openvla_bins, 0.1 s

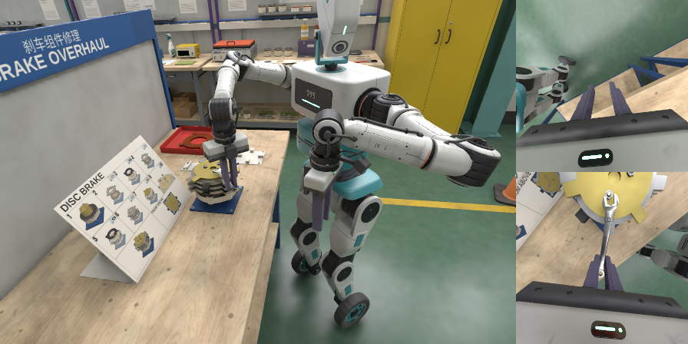R -87 44 954, 5 84 54, 88 -30 38, 12. L 160 123 754, 6 84 54, -52 49 -70, 36. Base. Camera 707, -6 -84 -54

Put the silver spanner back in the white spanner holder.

125 121 131 128 124 126 0 128 128 128 128 128 128 71 128 128 128
